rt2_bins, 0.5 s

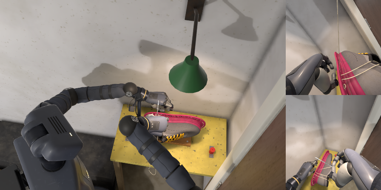R 470 21 437, 30 52 -80, 80 -60 -9, 0, tips 18 39 106, 20 50 108, 7 44 69, -10 41 62, -21 40 56. L 611 131 209, 38 -39 -84, -65 53 -54, 5, tips 17 -33 106, 18 -61 108, 6 -44 74, -10 -40 66, -22 -40 59. Base. Camera 119 -448 1487, 28 47 -83, 87 -50 1

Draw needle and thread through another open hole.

0 98 103 215 170 93 125 255 128 128 128 128 128 128 128 128 128 128 128 128 128 128 128 128 128 128 128 128 128 242 128 128 128 128 128 128 128 128 128 128 128 128 128 128 128 128 128 128
